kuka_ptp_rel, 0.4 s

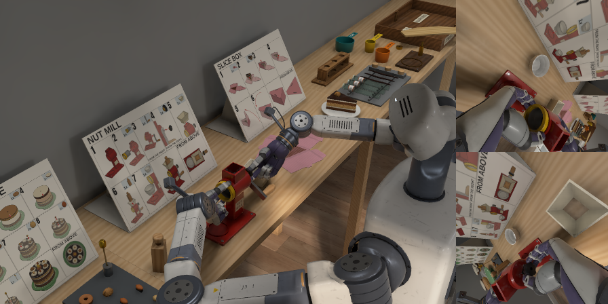R joints 55 59 -60 89 122 -55 87, 587 -195 975, 1 100 0, 41 0 -91, 21, tips 15 29 124, 23 65 125, 5 65 125, -10 41 57, -21 40 52. L joints 71 32 -81 91 97 -37 125, 590 -67 974, -1 -100 -1, -37 -1 93, 54, tips 16 -12 124, 23 -80 126, 6 -81 126, -10 -43 56, -22 -42 51. Torso joints 674. Base. Camera -162 987 1956, 48 -69 -55, -82 -58 1

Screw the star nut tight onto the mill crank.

R: PTP_REL {A1 10.13, A2 -8.96, A3 -7.36, A4 -17.10, A5 7.72, A6 -25.63, A7 22.26}
R: GRIP(5.5)
R: SET_thumb({thumb_x 1.0, thumb_y 7.5, thumb_z -5.0})
R: SET_index({index_x -0.4, index_y -4.5, index_z -1.6})
R: SET_middle({middle_x 0.0, middle_y -4.7, middle_z -2.6})
R: SET_ring({ring_x 0.1, ring_y 0.9, ring_z -0.8})
R: SET_little({little_x -0.4, little_y 1.1, little_z -1.0})
L: PTP_REL {A1 -13.16, A2 1.42, A3 7.04, A4 5.86, A5 -44.63, A6 15.85, A7 3.06}
L: GRIP(38.7)
SET_torso({t1 1.0})
